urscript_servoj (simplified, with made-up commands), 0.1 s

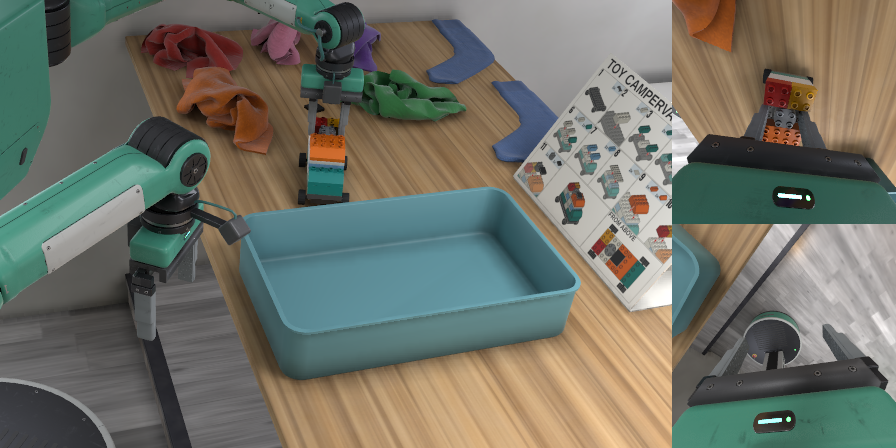R joints 104 48 -88 115 -76 97 -113, 505 -204 227, 0 0 -100, 0 -100 0, 110. L joints 88 78 -88 104 -90 90 -48, 516 498 104, 0 0 -100, 96 29 0, 45. Torso joints 575. Base. Camera 891 -1080 1025, -17 80 -57, 96 27 10
right: servoj([1.8185, 0.8434, -1.5386, 1.9994, -1.3304, 1.6978, -1.9673])
right: rq_move(0)
left: servoj([1.5349, 1.3688, -1.5325, 1.8110, -1.5763, 1.5767, -0.8324])
left: rq_move(152)
set_torso([0.575])
set_base([0.000, 0.000, 0.0000])

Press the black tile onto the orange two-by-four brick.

left: servoj([1.5441, 1.3686, -1.5243, 1.8116, -1.5706, 1.5928, -0.8315])
set_base([0.000, 0.000, 0.0002])
